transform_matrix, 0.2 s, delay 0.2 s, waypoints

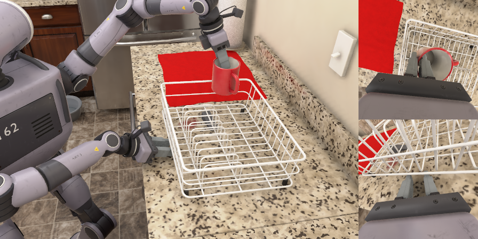R 459 264 21, 39 81 -44, 86 -48 -14, 30. L 501 502 222, 24 25 -94, 74 -67 1, 11. Camera 931 -332 678, -48 65 -59, 81 58 0
right matrix: 0.323 0.864 0.386 0.459 0.329 -0.485 0.811 0.264 0.887 -0.135 -0.441 0.021; gripper: 0.030
left matrix: 0.630 0.739 0.238 0.501 0.695 -0.674 0.250 0.502 0.345 0.008 -0.938 0.222; gripper: 0.011

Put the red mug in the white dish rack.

right matrix: 0.321 0.864 0.387 0.460 0.327 -0.484 0.811 0.263 0.889 -0.134 -0.439 0.021
left matrix: 0.635 0.730 0.253 0.533 0.683 -0.684 0.257 0.509 0.361 0.009 -0.933 0.177; gripper: 0.000
